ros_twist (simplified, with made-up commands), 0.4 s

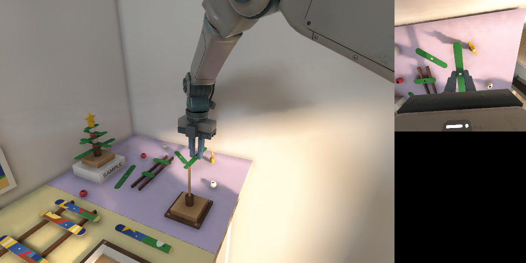R 692 7 53, 1 1 -100, -80 -60 -2, 17. Camera 167 274 392, 81 -42 -40, -46 -89 1

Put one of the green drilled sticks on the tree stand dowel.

twist: {linear: {x: -0.156, y: 0.117, z: 0.140}, angular: {x: -0.01, y: 0.01, z: 0.04}}
gripper: {position: 0.000}
